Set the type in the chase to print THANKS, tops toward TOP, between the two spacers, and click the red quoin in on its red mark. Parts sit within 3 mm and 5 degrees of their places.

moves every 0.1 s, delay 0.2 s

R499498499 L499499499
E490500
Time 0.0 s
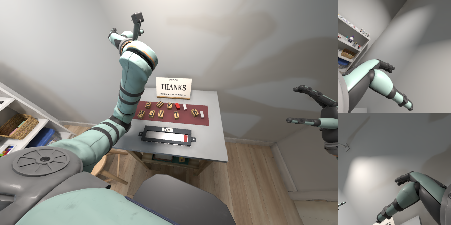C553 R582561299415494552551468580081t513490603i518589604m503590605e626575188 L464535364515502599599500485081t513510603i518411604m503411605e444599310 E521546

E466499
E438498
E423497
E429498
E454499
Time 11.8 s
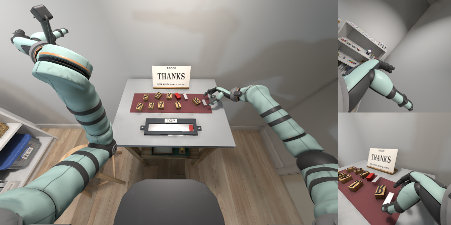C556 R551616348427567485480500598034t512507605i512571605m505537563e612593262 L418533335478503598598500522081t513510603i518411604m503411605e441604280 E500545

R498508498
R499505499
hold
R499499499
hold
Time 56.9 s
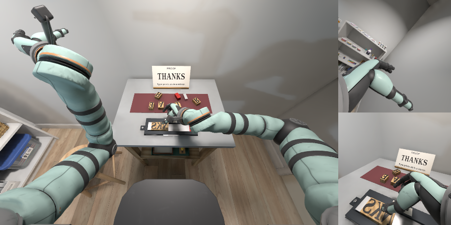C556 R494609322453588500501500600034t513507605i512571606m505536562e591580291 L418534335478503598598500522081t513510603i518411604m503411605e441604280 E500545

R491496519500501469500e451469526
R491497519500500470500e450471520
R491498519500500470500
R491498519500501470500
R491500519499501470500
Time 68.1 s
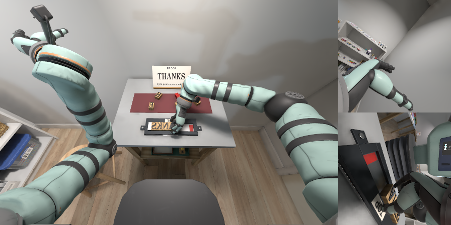C556 R504618311448585501500501400034t513507604i512571605m506536562e585573296 L418533335478503598598500522081t513510603i518411604m503411605e441604280 E500545

Re486535486
R500493499e488523490
R500484499e494506498
R498479505500504498500
R494478514500511496500
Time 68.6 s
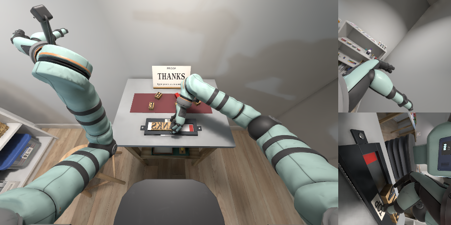C556 R504616311448585500500500400034t513507604i512571605m505536562e580587291 L418533335478503598598500522081t513510603i518411604m503411605e441604280 E500545

R492483517499519493500
R493490515498526490500
R494495512497529489500
R494496511496530489500
R495497510495531490500
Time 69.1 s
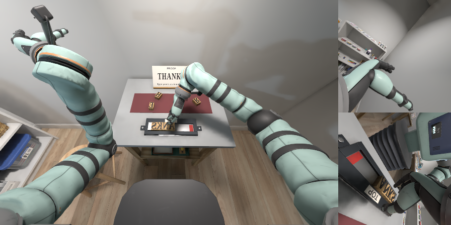C556 R501609319462592513467500406034t513507604i512571605m505536562e580581294 L418534335478503598598500522081t513510603i518411604m503411605e441604280 E500545

R495498511493531491500
R494498512492530491500
R495498511491530492500
R495498511490530494500
R495498512490530495500
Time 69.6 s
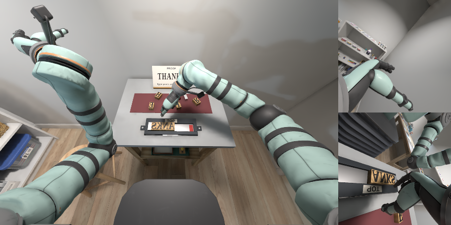C556 R499608326492599513417501445034t513507604i512571605m505536562e579577297 L418534335478503598598500522081t513510603i518411604m503411605e441604280 E500545

R496498513490531497500
R497499512489531498500e498500501
R497499512488530499500
R497499512488530500500
R497498512489531502500
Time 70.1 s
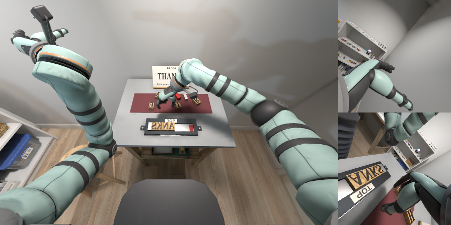C556 R497608333501600494400500495034t513507604i512571605m506536562e579574298 L418533335478503598598500522081t513510603i518411604m503411605e441604280 E500545

R497498512490531503500
R498499512490530505500
R498499512490530506500
R498499511491531507500
R498500511492531508500
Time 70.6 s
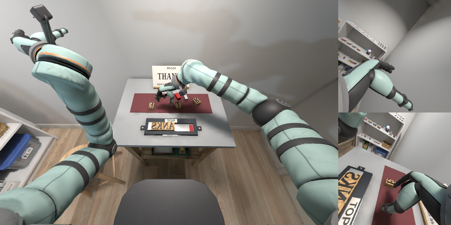C556 R495608340486596476414500551034t513507604i512571605m505536562e581574297 L418533335478503598598500522081t513510603i518411604m503411605e441604280 E500545

R498499510492530510500
R499499510493530510500
R499499510495531511500
R498500509497531511500
R497500509498531511500e494525489
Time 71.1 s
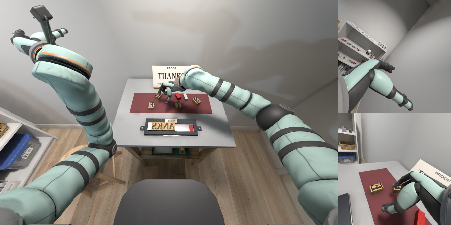C556 R493608347452586480463500593034t513507604i512571605m505536562e585579294 L418533335478503598598500522081t513510603i518411604m503411605e441604280 E500545

R497500509499531512500e488531486
R497501509500531513500
R496501508502531512500
R496503509503529511500
R495505511504526510500
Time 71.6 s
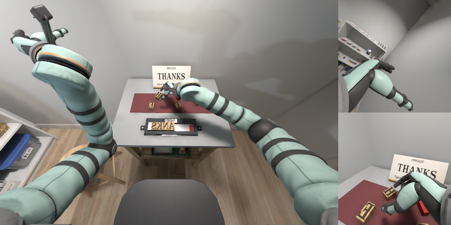C556 R491609353432573510514500599034t513507604i512571605m505536562e578595286 L418533335478503598598500522081t513510603i518411604m503411605e441604280 E500545

R495510510503520506500
R496515508502511503500e484507495
R498512505
hold
hold
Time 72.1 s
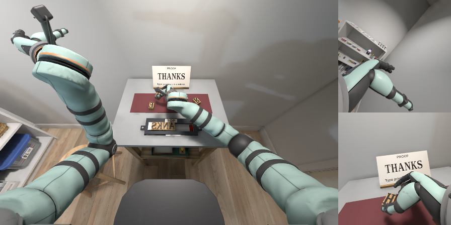C556 R489614360432563537548500588034t513507604i512571605m505536562e567603281 L418534335478503598598500522081t513510603i518411604m503411605e441604280 E500545

hold
R499500499
R497505500500501500500
R496509501
R497510501
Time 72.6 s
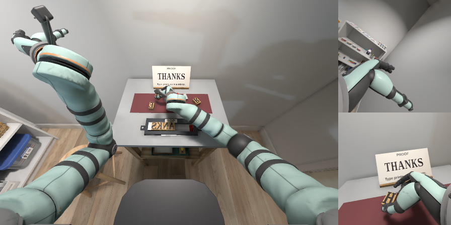C556 R487617360432563538548500587034t513507604i512571605m505536562e566603281 L418534335478503598598500522081t513510603i518411604m503411605e441604280 E500545

R499509500
hold
R500500498
hold
hold
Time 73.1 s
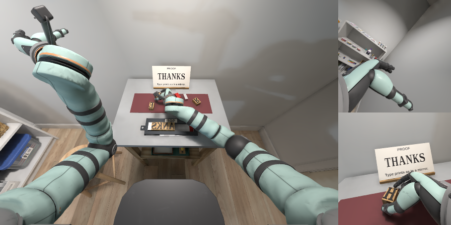C556 R487620361432563538549500587034t513507604i512571605m505536562e565604280 L418534335478503598598500522081t513510603i518411604m503411605e441604280 E500545

Rt500503500i500496500
Rt500509500i500491500
Rt500512500i500488500
R501498499t500501500i500499500
Rt500506499i501494499m500500499
Rt501512498i502487498m500500497
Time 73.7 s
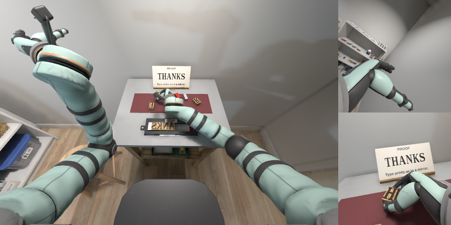C556 R487620360432563538549500587024t513514605i512564605m506536562e565604280 L418534335478503598598500522081t513510603i518411604m503411605e441604280 E500545

Rt501517497i502483497
R500497499m500500497
R500495499t502519496i502483496m500500497
R500488499
R502479497m500500497
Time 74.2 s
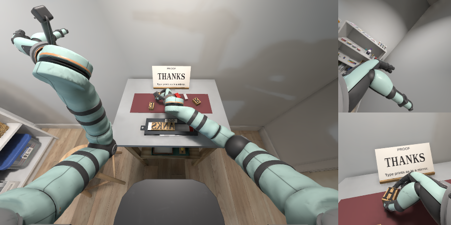C556 R487620360432563538549500587022t513515604i513562605m506536558e565604280 L418534335478503598598500522081t513510603i518411604m503411605e441604280 E500545

R508474486501498500500e513499500
R515474473502495500500e526502494
R522483463504490500500m500500498e539506486
R526493456505486501500e550505479
R528498453505484501500e555500474
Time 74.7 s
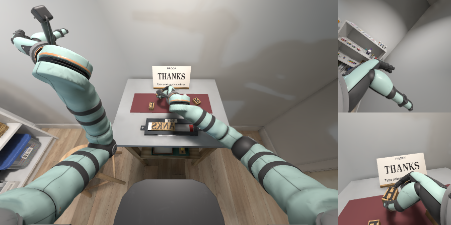C556 R493608350429562534541497591021t513515604i513562605m506536555e576605277 L418534335479503598598500521081t513510603i518411604m503411605e441604280 E500545

R527499452506483501500m500501499e556493472
R526500451506483502500e556487471
R527501452505483502500
R525503455504485502500
R522506459503488502500
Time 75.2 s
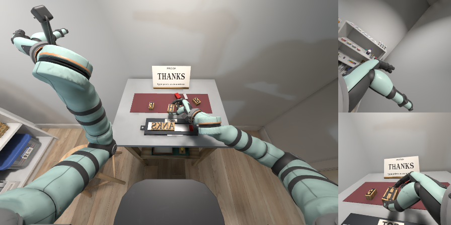C556 R507608324420557518513487598022t513515604i513562605m506537553e605601261 L418533335479503598598500521081t513510603i518411604m503411605e441604280 E500545

R515511472502492501500
R508514485
R503509494
R500503498
hold
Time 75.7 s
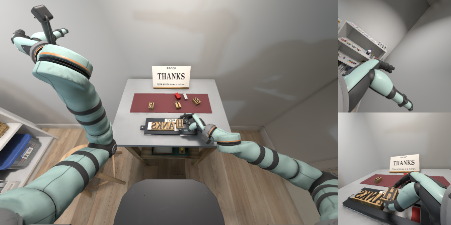C556 R515614311417555510501484599022t513515604i513562605m506537553e616598249 L418533336478503598598500522081t513510603i518411604m503411605e440604280 E500545

hold
R498502499
R497505499
R497505499
R498504499499501500500
